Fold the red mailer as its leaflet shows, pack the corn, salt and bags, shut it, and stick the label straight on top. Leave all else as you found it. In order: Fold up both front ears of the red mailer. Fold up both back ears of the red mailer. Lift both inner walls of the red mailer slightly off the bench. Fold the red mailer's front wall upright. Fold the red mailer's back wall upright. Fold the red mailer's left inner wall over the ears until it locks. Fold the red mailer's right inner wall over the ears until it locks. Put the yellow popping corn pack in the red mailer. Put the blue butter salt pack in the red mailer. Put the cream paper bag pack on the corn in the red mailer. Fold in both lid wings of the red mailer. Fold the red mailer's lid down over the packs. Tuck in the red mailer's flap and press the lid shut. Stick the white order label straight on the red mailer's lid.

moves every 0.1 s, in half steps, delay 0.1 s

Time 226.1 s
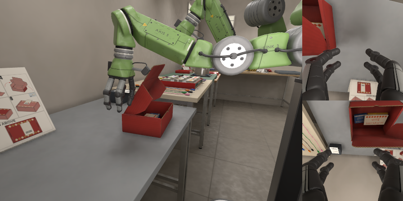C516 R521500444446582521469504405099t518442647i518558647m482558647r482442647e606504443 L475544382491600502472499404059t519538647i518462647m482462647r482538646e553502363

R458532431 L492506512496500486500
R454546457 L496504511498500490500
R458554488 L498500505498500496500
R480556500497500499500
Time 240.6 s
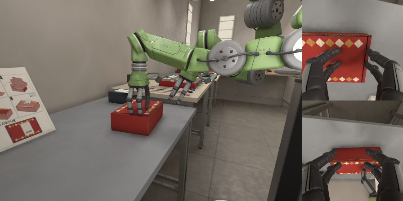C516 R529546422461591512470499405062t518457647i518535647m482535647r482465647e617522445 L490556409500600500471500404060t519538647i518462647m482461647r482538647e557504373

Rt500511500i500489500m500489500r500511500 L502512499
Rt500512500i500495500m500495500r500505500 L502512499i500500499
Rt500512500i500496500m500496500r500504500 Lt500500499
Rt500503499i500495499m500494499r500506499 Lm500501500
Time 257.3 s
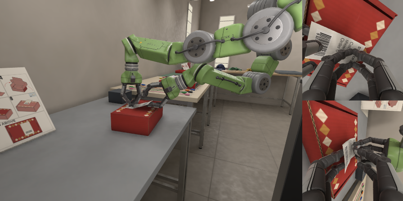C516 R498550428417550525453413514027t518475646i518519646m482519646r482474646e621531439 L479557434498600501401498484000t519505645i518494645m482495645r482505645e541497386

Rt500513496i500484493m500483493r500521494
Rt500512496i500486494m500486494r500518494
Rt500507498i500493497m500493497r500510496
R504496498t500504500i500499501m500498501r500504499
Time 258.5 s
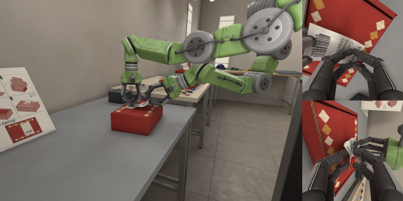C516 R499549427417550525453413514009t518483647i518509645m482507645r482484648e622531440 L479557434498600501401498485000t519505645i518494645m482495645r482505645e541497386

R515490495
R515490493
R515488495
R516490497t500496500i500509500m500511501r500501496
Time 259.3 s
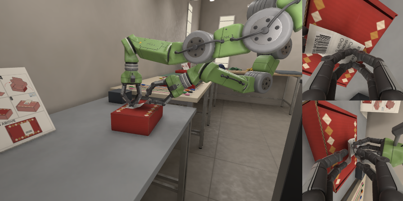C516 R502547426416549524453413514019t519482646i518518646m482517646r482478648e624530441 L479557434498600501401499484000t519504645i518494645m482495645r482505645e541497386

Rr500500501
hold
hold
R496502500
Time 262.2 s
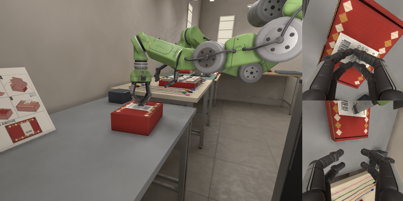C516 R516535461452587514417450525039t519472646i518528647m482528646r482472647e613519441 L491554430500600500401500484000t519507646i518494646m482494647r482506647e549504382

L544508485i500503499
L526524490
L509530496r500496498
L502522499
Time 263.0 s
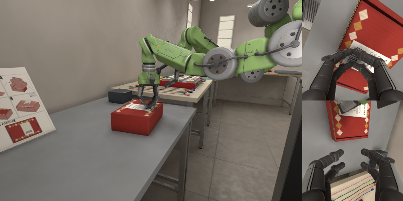C516 R517535461452586515417450525039t519472646i518528647m482528646r482472647e613519441 L498556428500600500401500484000t519506646i518494646m482494646r482506646e556509378

L473410492t500513500i500489500m500489500r500512500
L452406486t500521501i500478501m500478501r500522501
L439420481t500519502i500478502m500478501r500522501
L456454485m500485501
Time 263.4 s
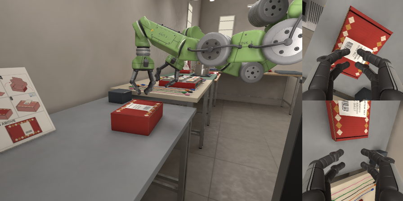C516 R517535461452586515417450525039t519472646i518528647m482528646r482472647e613519440 L491539426500600500401500484024t519521646i518482646m482481646r482519646e551499380

Lm500494500
L501500497i500498500m500499500r500501500
hold
hold
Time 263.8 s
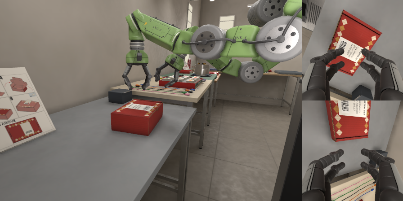C516 R516535461452586515417450525039t519472646i518528647m482528646r482472647e613519440 L486535425500600500401500484040t519528647i518472647m482472647r482528646e546493380

hold
R501498497
R505496496
hold
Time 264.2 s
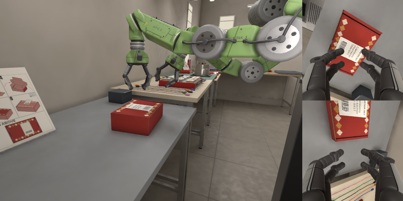C516 R517535461452586515417450525039t519472646i518528647m482528646r482472647e613519440 L487535425500600500401500484040t519528647i518472647m482472647r482528646e546494380

R505498498
hold
hold
hold
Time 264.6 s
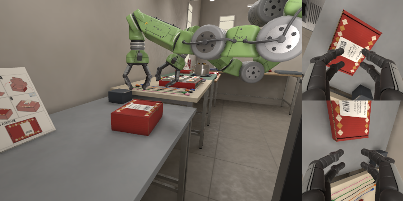C516 R517535461452586515417450525039t519472646i518528647m482528646r482472647e614519440 L487535425500600500401500484040t519528647i518472647m482472647r482528646e546494380

hold
hold
hold
hold
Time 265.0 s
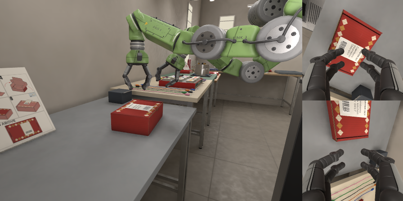C516 R517535461452586515417450525039t519472646i518528647m482528646r482472647e614519440 L487535425500600500401500484040t519528647i518472647m482472647r482528646e546494380

hold
hold
hold
hold
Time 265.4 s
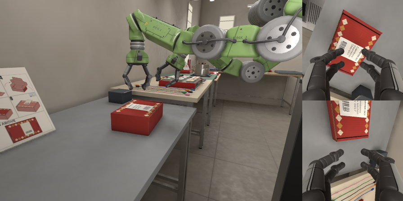C516 R517535461452586515417450525039t519472646i518528647m482528646r482472647e614519440 L487535425500600500401500484040t519528647i518472647m482472647r482528646e546494380

done
